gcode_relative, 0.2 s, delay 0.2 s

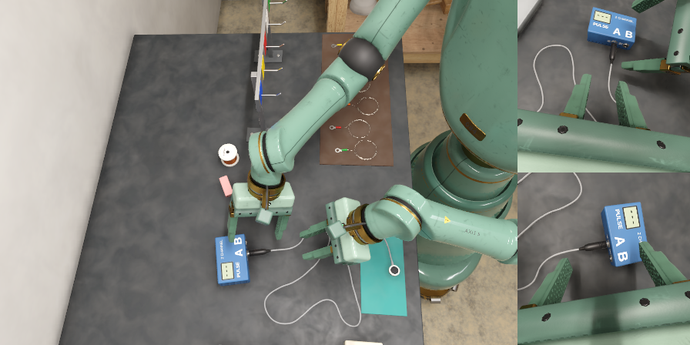R 598 -69 84, 43 27 -86, 87 -38 31, 88. L 521 10 100, 66 -31 -69, -43 -90 0, 33. Camera 641 189 931, -13 -40 -91, -86 50 -10

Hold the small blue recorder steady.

T1 G91 G1 X-0.1 Y0.0 Z0.0
T2 G91 G1 X-0.3 Y4.1 Z-3.1 A0.2 B0.3 C0.2 S32.9
